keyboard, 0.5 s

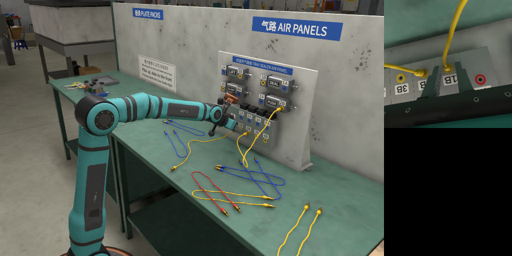R 229 632 1395, 64 59 50, -61 0 79, 28. Base. Camera 1597, 0 41 91, 100 0 0

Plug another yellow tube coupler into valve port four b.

> a45 r40 s50
